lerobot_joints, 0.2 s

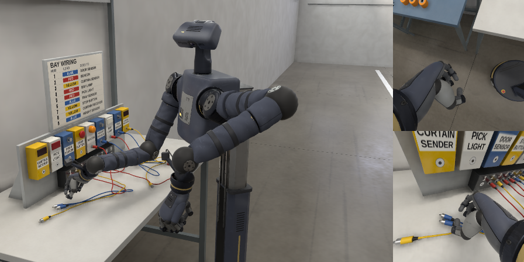R joints 23 2 -33 79 -31 -90 121, 599 -159 42, 47 6 -88, 13 -99 0, 10, tips 18 29 107, 17 65 108, 6 43 75, -10 40 66, -22 39 60. L joints 28 109 -53 110 104 -56 16, 310 491 210, -50 -21 -84, -84 -12 53, 10, tips 17 -29 107, 17 -65 108, 7 -43 74, -10 -40 66, -21 -39 59. Torso joints 830. Base. Camera 653 1450 803, -36 -89 -29, -93 37 2
{"right_j1.pos": 23.2, "right_j2.pos": 2.3, "right_j3.pos": -32.6, "right_j4.pos": 79.5, "right_j5.pos": -30.5, "right_j6.pos": -90.5, "right_j7.pos": 120.6, "right_grip.pos": 11, "right_thumb_x.pos": 17.7, "right_thumb_y.pos": 29.1, "right_thumb_z.pos": 106.6, "right_index_x.pos": 17.4, "right_index_y.pos": 65.4, "right_index_z.pos": 108.1, "right_middle_x.pos": 6.2, "right_middle_y.pos": 43.5, "right_middle_z.pos": 74.5, "right_ring_x.pos": -10.1, "right_ring_y.pos": 40.1, "right_ring_z.pos": 66.0, "right_little_x.pos": -21.7, "right_little_y.pos": 38.8, "right_little_z.pos": 59.8, "left_j1.pos": 28.1, "left_j2.pos": 108.8, "left_j3.pos": -52.9, "left_j4.pos": 110.5, "left_j5.pos": 104.5, "left_j6.pos": -56.1, "left_j7.pos": 15.7, "left_grip.pos": 11, "left_thumb_x.pos": 17.1, "left_thumb_y.pos": -28.8, "left_thumb_z.pos": 106.5, "left_index_x.pos": 17.4, "left_index_y.pos": -65.2, "left_index_z.pos": 107.9, "left_middle_x.pos": 6.7, "left_middle_y.pos": -43.2, "left_middle_z.pos": 73.8, "left_ring_x.pos": -10.2, "left_ring_y.pos": -40.0, "left_ring_z.pos": 65.7, "left_little_x.pos": -21.1, "left_little_y.pos": -39.2, "left_little_z.pos": 59.4, "t1.pos": 829.8, "forward.pos": 0.0, "left.pos": 0.0, "turn_left.pos": 0.0}

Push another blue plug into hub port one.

{"right_j1.pos": 24.8, "right_j2.pos": 1.5, "right_j3.pos": -32.3, "right_j4.pos": 76.2, "right_j5.pos": -30.5, "right_j6.pos": -89.1, "right_j7.pos": 121.1, "right_grip.pos": 17, "right_thumb_x.pos": 16.7, "right_thumb_y.pos": 25.1, "right_thumb_z.pos": 106.6, "right_index_x.pos": 16.4, "right_index_y.pos": 69.4, "right_index_z.pos": 108.1, "right_middle_x.pos": 6.1, "right_middle_y.pos": 43.5, "right_middle_z.pos": 74.7, "right_ring_x.pos": -10.1, "right_ring_y.pos": 40.0, "right_ring_z.pos": 66.0, "right_little_x.pos": -21.5, "right_little_y.pos": 38.8, "right_little_z.pos": 59.8, "left_j1.pos": 28.1, "left_j2.pos": 108.6, "left_j3.pos": -52.8, "left_j4.pos": 110.4, "left_j5.pos": 104.4, "left_j6.pos": -56.2, "left_j7.pos": 15.7, "left_grip.pos": 11, "left_thumb_x.pos": 17.0, "left_thumb_y.pos": -28.2, "left_thumb_z.pos": 105.8, "left_index_x.pos": 17.3, "left_index_y.pos": -65.0, "left_index_z.pos": 107.9, "left_middle_x.pos": 6.7, "left_middle_y.pos": -44.0, "left_middle_z.pos": 73.3, "left_ring_x.pos": -10.3, "left_ring_y.pos": -39.9, "left_ring_z.pos": 65.7, "left_little_x.pos": -21.3, "left_little_y.pos": -39.7, "left_little_z.pos": 58.9, "t1.pos": 829.8, "forward.pos": 0.0, "left.pos": 0.0, "turn_left.pos": 0.0}
